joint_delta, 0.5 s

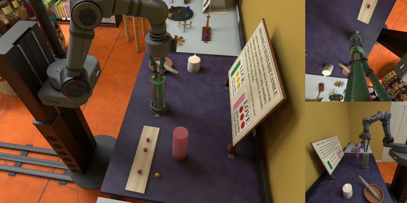R joints 42 -70 16 95 -23 81 35, 483 60 241, 1 0 -100, -50 -87 0, 17. Torso joints 804. Base. Camera 615 -659 914, -15 64 -76, 98 18 -5

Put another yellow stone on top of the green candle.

R508491510522514460576493 B500500500
